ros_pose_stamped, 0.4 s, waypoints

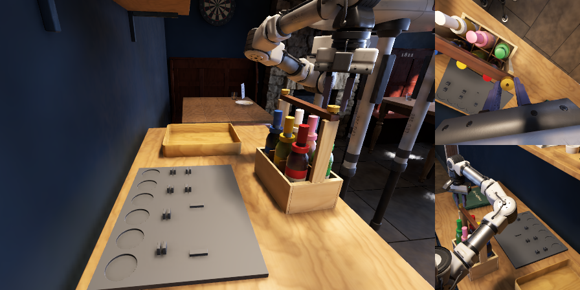R 485 441 313, 0 0 -100, -71 70 0, 27. Base. Camera 843 896 427, -16 -90 -40, -99 17 2
pose: {position: {x: 0.4847, y: 0.4408, z: 0.3128}, orientation: {x: 0.385, y: -0.923, z: 0.001, w: 0.002}}
gripper: {position: 0.0270}
base: {forward: 0.0000, left: 0.0000, turn_left: 0.000}

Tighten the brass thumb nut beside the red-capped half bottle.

pose: {position: {x: 0.4846, y: 0.4408, z: 0.3128}, orientation: {x: -0.052, y: -0.999, z: 0.003, w: -0.001}}
gripper: {position: 0.0000}
base: {forward: 0.0000, left: 0.0001, turn_left: 0.000}
